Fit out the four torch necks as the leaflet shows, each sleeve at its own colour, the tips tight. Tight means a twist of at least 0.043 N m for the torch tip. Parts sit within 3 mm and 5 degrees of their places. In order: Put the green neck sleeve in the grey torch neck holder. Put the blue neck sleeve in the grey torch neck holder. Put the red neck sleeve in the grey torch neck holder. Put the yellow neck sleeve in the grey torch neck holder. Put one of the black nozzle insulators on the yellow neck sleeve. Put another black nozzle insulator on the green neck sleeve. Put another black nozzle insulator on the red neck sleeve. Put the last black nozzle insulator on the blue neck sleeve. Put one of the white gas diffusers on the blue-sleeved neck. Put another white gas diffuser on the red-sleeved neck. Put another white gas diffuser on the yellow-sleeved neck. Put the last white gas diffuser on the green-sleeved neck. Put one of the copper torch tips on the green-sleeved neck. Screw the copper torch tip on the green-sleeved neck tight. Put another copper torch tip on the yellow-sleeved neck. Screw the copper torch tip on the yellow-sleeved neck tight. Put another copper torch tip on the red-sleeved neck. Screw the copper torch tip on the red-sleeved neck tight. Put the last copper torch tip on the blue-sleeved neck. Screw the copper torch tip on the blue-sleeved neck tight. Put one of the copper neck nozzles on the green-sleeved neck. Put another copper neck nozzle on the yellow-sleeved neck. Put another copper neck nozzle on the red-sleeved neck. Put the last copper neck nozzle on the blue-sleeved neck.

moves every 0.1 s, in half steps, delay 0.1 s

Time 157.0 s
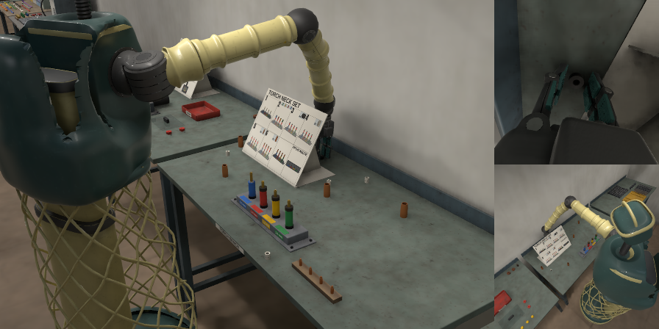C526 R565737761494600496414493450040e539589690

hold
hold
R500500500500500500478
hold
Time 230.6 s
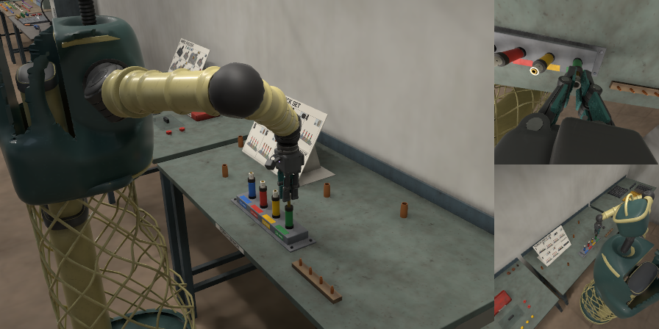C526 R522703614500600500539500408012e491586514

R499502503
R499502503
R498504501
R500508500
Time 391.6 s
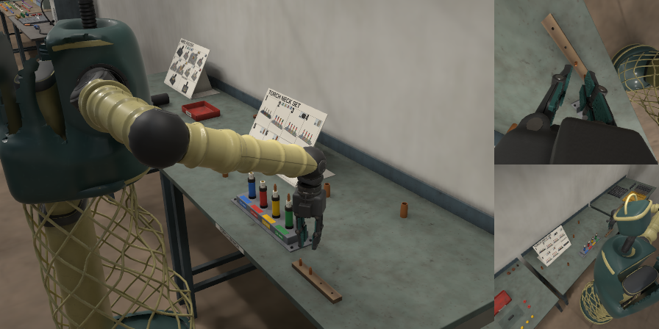C526 R533710558499600500406499533026e453599485

R502538493500472500500
R499534498499476498500
R500528500499480498500
R498524501500484500500
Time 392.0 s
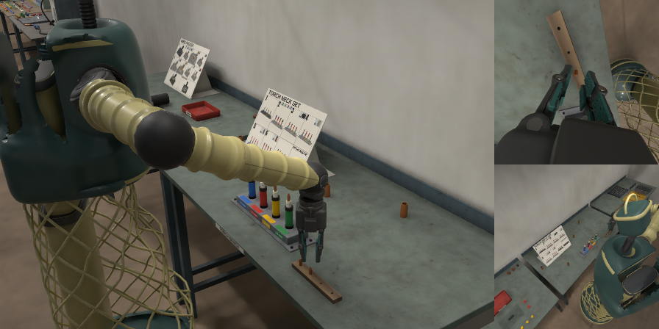C526 R533718555500600500401500511026e455600487

R499520503500488500500
R499516503500492500500
R501510502
R500508500
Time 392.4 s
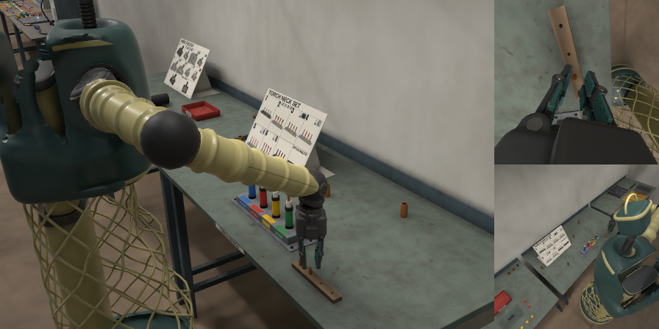C526 R533723555499600500400499501026e458601488

R498508501
R499506503
hold
R500502500
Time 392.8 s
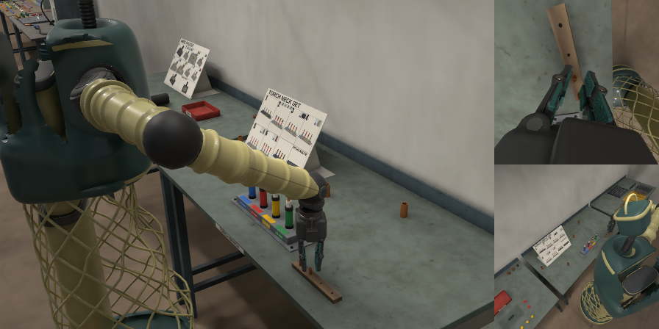C526 R533725555500600500400500501026e459601489

hold
hold
hold
R499504503
R500512504500500500503
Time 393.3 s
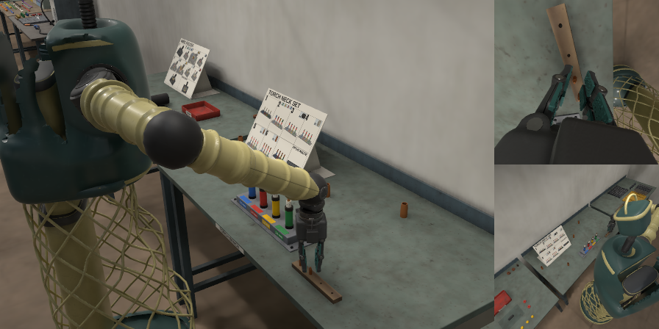C526 R533726555500600500400500501026e459601489

R500518504
R501520502500500500497
R501518502
R499516503
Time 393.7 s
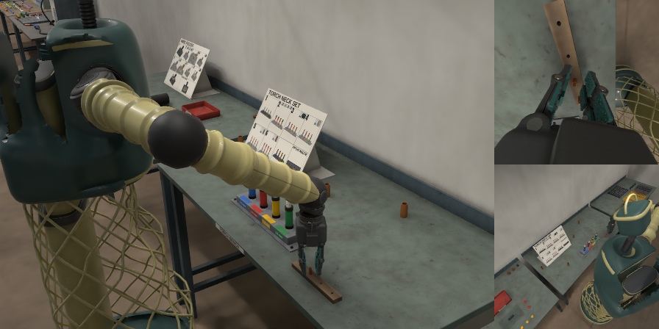C526 R533730556499600500400499501023e461602490

R498514501
R498510501
R498506501
R498504501
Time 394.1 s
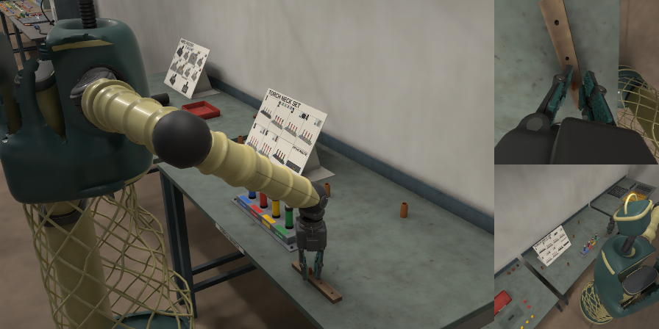C526 R533733556499600500400499501023e463602491

hold
R501500502
R501500502
hold
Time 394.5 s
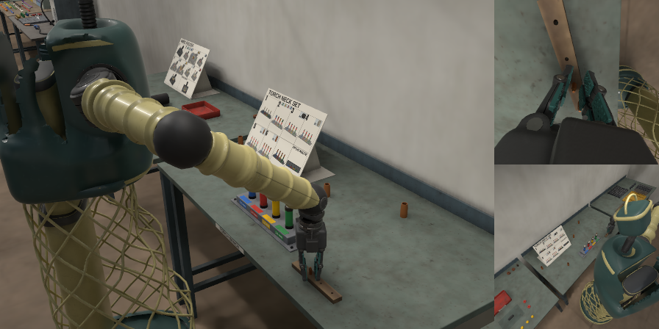C526 R533734556499600500400499501023e464602491

R498500501500500500495
hold
R501500502
hold
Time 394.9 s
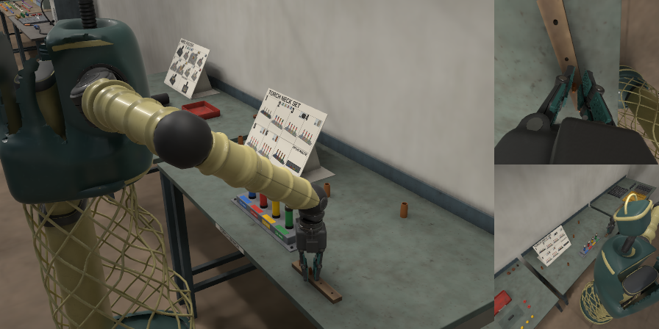C526 R533734556499600500400499501018e464602491

hold
R499498503499500498482
hold
hold
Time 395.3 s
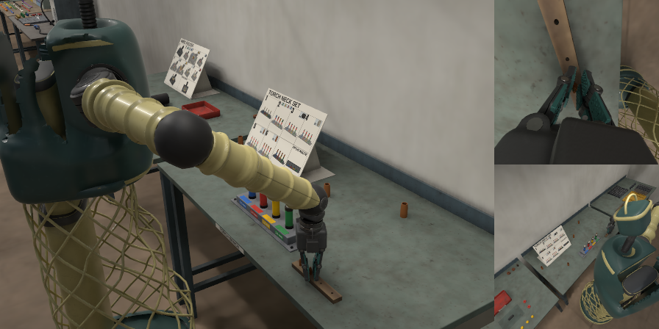C526 R533734556500600500400500501009e464602491

hold
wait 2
R500496500
R501492502e494504496
R499486503
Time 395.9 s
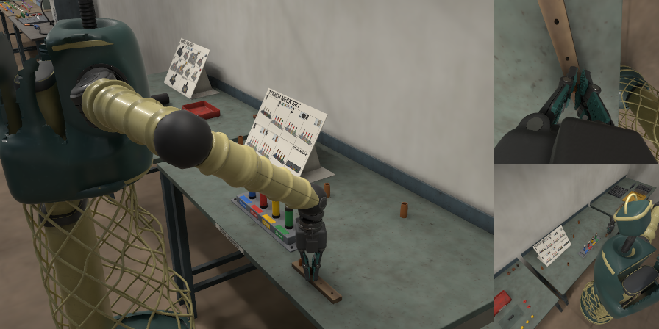C526 R533734556500600500400500501008e463602491

R499482503
R498478501
R499474503
R501470504
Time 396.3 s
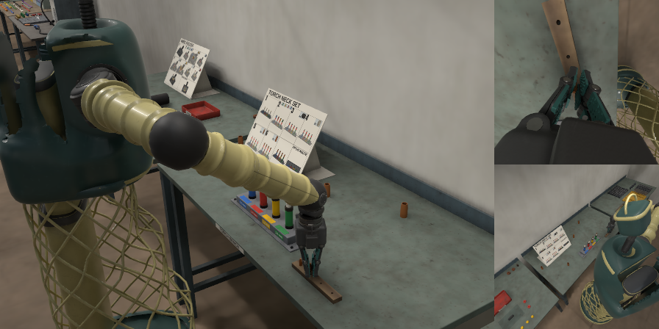C526 R533730556500600500400500501008e461602490

R500468504
R498464511501498502500
R497462520501492502500
R496464529498480501500
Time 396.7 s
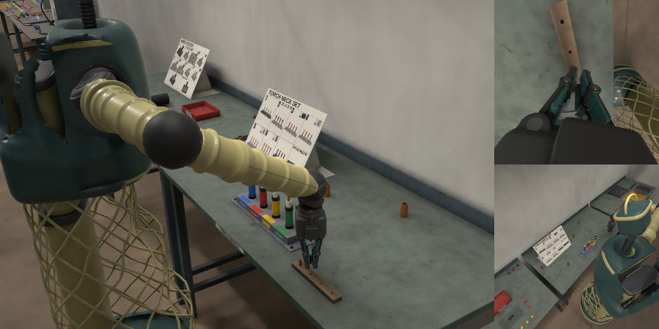C526 R533723557500600500400500500008e459601488

R494466536498468501500
R493466539500464500500
R494466541500464500500
R493468539500464500500
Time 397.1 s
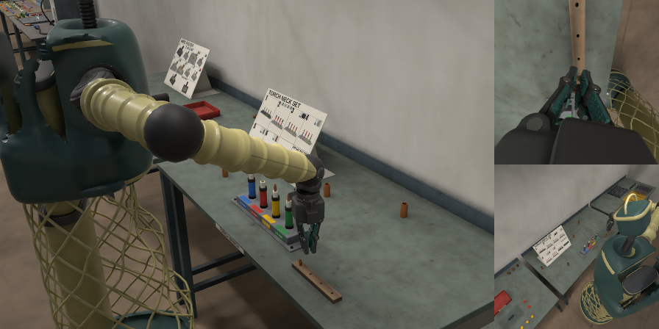C526 R532715564500600500402500479008e460597489

R495468538501464502500
R496466540501462502500e512490508
R494466541500462500500
R493468539500464500500
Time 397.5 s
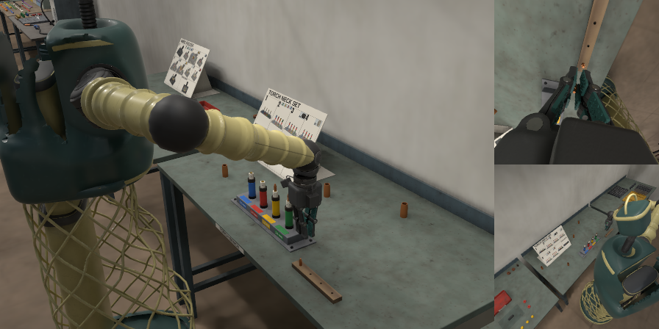C526 R531708573500600500412499452008e462594492

R496466540500464500500
R494468541500464500500
R494468541501464502500
R493468539501464502500
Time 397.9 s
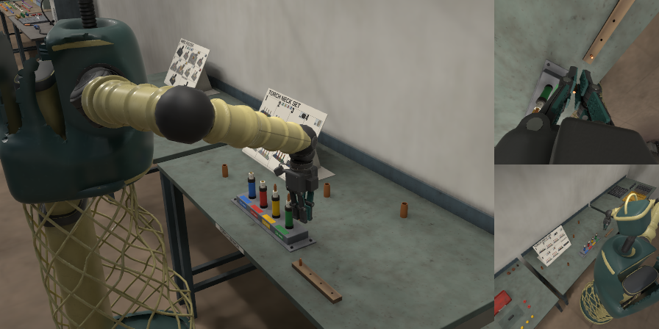C526 R529701581500600499429500430008e466590495

R492472541500464500500
R491474544500462500500
R491476544500462500500
R489480545500464500500
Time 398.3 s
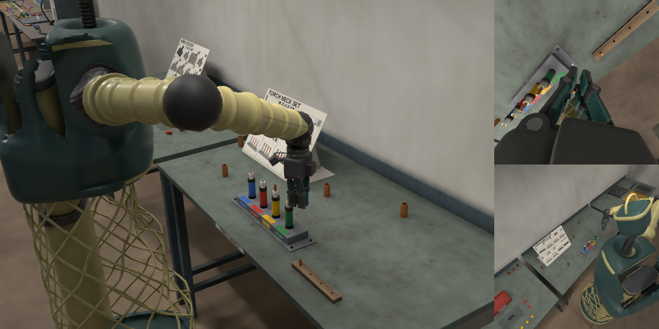C526 R528695590500600499452499412008e470586499

R485484546501464502500
R483488547503464501500
R484490549502464499500
R484494549500464500500
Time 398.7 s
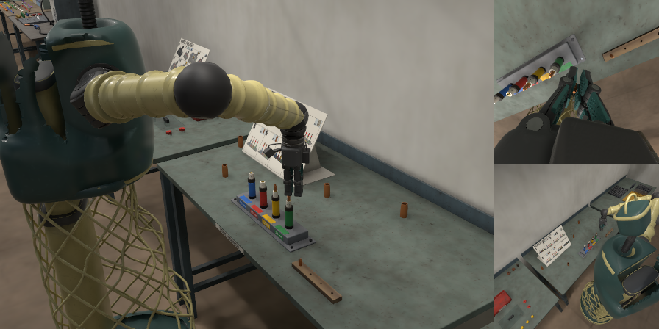C526 R525691600500600500478500402008e475582504

R483498547500464500500e529494527
R483498547500464500500
R481498547500464500500
R479500548500462500500
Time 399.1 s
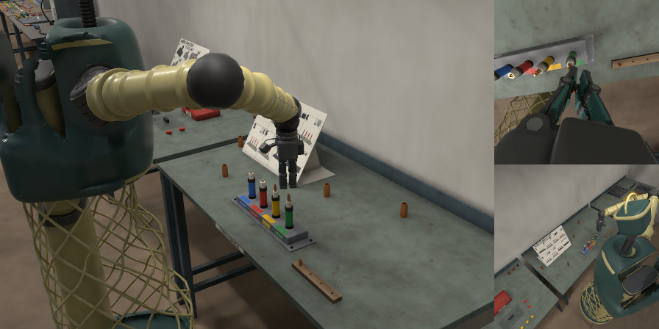C526 R521690611500600499506499400008e482579511

R479498548503462501500
R479498548503464501500
R481500547500464500500
R481500547500464500500
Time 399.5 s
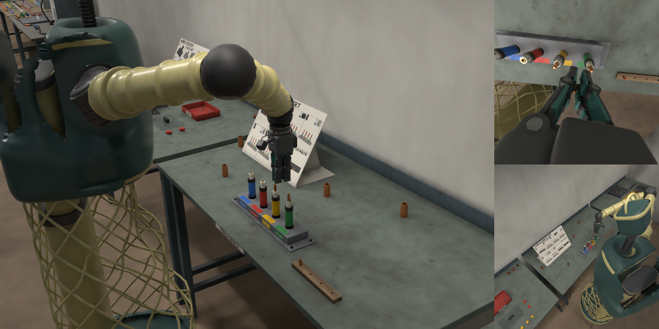C526 R517690621500600500535500406008e488577519

R480500550500464500500e528498536
R479498548500464500500
R481498546500464500500
R481500547503464501500
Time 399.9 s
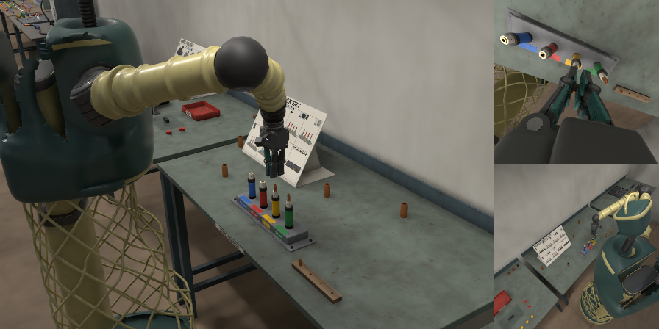C526 R512690632500600499559499420008e494575528

R481502547503464501500
R481500547500466500500
R481500547500472500500
R483506545500484500500
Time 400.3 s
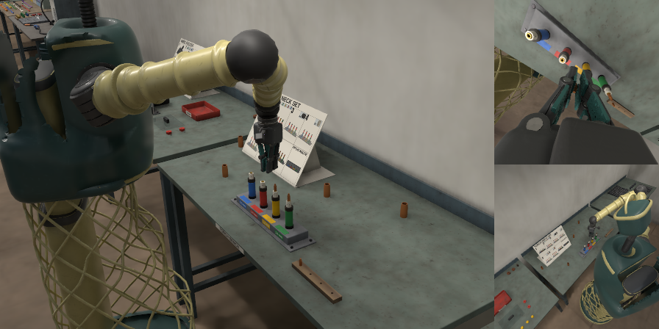C526 R508690642500600500579500439008e500574538

R485512535
R492508520
hold
hold
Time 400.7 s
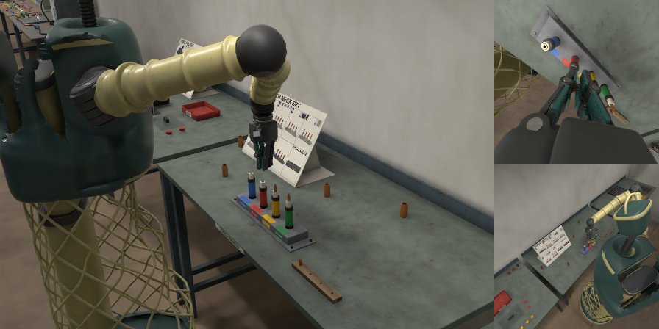C526 R505692650500600499583500445008e505574546

hold
R496512508
R494524513
R497526510
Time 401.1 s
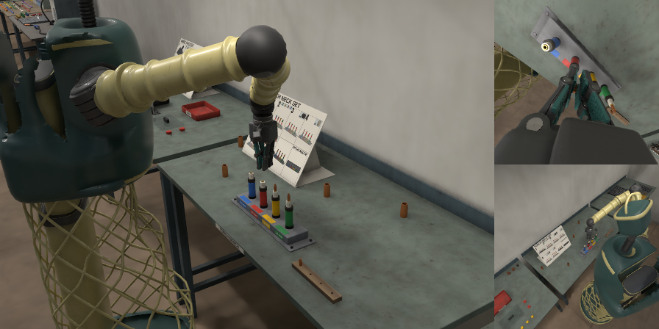C526 R505693650500600500583500445008e505574547

R500522504
R498518501e506518500
R497514499
R500512500
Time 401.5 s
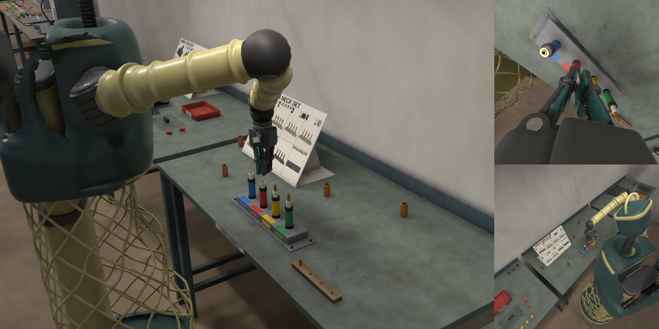C526 R504698651500600499583500445008e507578549

R498510501
R498506501
R500504500
R500504500
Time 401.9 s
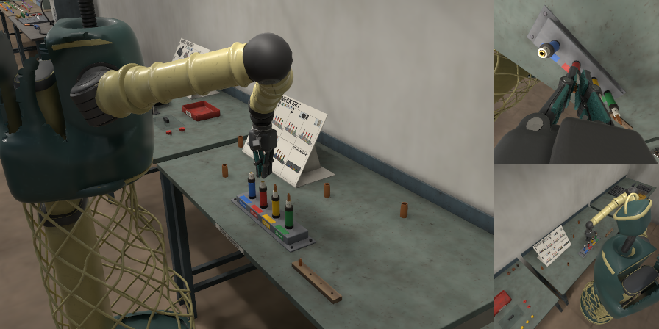C526 R504700651500600499583500445008e508579549

R498504501
hold
hold
hold
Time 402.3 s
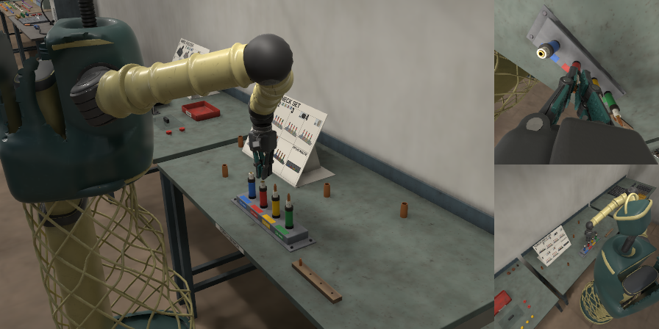C526 R504701651500600500583500445008e508580550

R500500500
R502500499
R502502499
hold
R500502500
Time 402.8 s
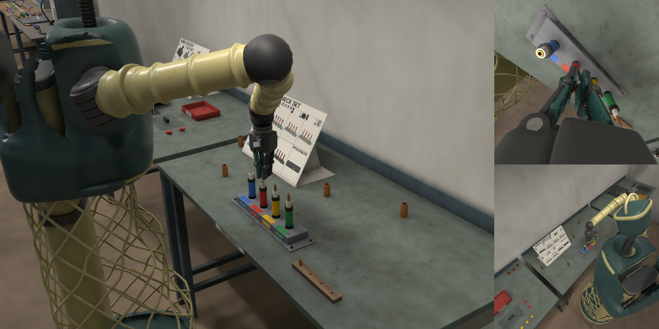C526 R505701651500600500583500445008e508580549

hold
R498500501
R498500501
hold
R500502500
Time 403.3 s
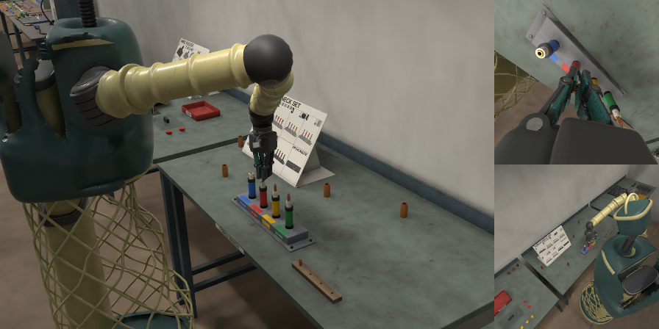C526 R504702651500600500583500445008e508580550

hold
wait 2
R498502501
hold
hold
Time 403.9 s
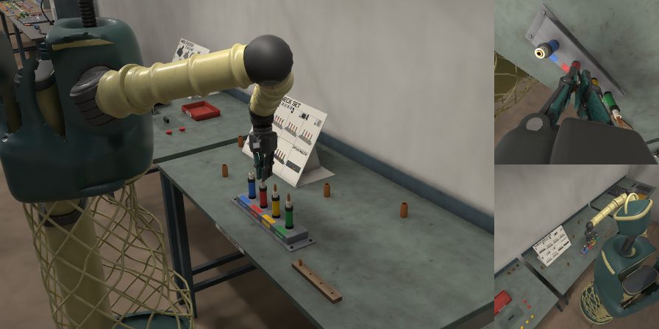C526 R504702651500600500583500445008e508580550

R500500500
hold
R502502499
hold
R500500500
hold
